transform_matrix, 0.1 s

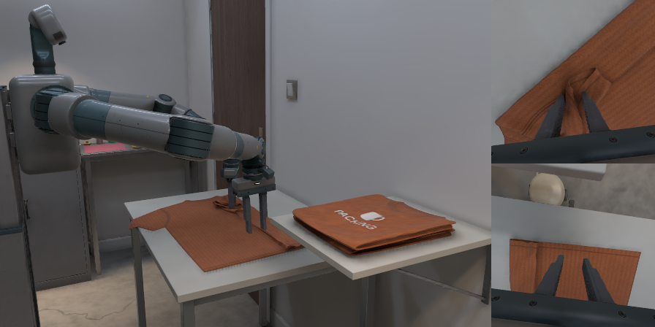R 615 -361 903, 5 0 -100, -100 0 -5, 40. L 727 111 824, 0 -1 -100, -50 -87 1, 36. Base. Camera 61 -1531 1411, 40 89 -23, 91 -41 -1
right matrix: 0.003 -0.999 0.050 0.615 -1.000 -0.003 0.001 -0.361 -0.001 -0.050 -0.999 0.903; gripper: 0.040
left matrix: 0.867 -0.498 -0.003 0.727 -0.498 -0.867 -0.007 0.111 0.001 0.008 -1.000 0.824; gripper: 0.036
base: 0.000 0.000 0.000

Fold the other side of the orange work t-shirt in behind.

right matrix: 0.003 -0.999 0.050 0.616 -1.000 -0.003 0.001 -0.361 -0.001 -0.050 -0.999 0.903
left matrix: 0.867 -0.498 0.003 0.726 -0.498 -0.867 -0.003 0.110 0.004 0.001 -1.000 0.824; gripper: 0.028
